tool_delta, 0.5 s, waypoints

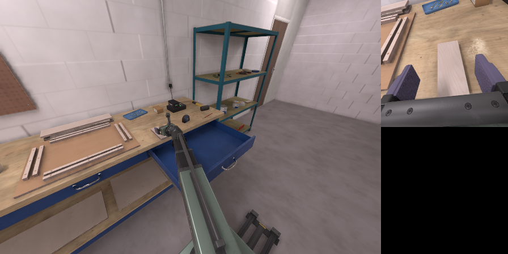R -202 484 784, -62 27 74, 77 0 64, 94. Base. Camera 1479, 0 52 85, 100 0 0

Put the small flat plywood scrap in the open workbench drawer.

R429500520500502500499
